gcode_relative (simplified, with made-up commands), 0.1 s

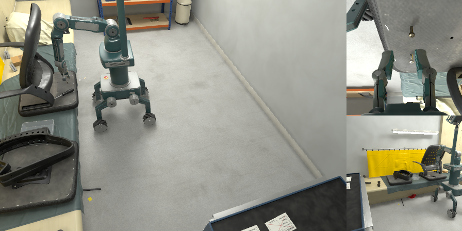R 465 10 166, 1 -26 -97, 100 7 -1, 26. Base. Camera 48 1767 1569, -23 -62 -75, -96 25 9

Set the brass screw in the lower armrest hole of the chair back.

G91 G1 X0.5 Y-0.6 Z-1.7
